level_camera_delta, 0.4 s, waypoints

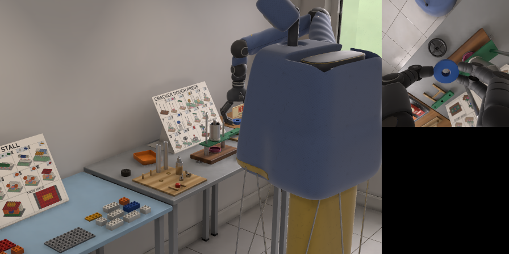R 227 903 2758, 1 100 0, -100 1 -4, 46, tips 0 -35 160, 15 34 162, -15 34 161. Base. Camera 1815, 0 32 95, 100 0 0

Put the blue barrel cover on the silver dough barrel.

R410466516500513500486t500505499i500496499m500497499 B500500500
